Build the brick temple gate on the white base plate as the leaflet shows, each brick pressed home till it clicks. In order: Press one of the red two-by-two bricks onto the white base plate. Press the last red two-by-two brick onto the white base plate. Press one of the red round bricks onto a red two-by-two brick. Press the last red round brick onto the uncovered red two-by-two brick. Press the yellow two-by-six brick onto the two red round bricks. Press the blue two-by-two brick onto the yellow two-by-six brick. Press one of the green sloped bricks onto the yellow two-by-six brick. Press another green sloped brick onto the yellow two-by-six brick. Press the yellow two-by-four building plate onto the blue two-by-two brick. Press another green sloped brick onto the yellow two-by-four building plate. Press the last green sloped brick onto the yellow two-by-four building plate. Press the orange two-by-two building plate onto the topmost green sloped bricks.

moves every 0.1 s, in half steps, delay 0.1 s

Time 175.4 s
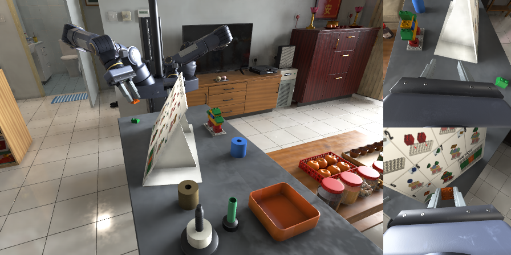C528 R442574448548584473451500413031e360520520 L476598503517564425402500478054e538526561

L388520500496524501500
L387516491496526501500
L387516489496526501500e432532465
L389516488494526499500e430534469
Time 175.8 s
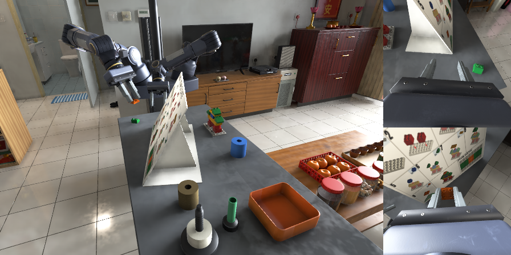C528 R442574448548584473451500413031e360520520 L451602502503562422400500496054e522532551

L391520486496526501500
L397524484496526501500
L423526483496520501500
L453526483497512502500
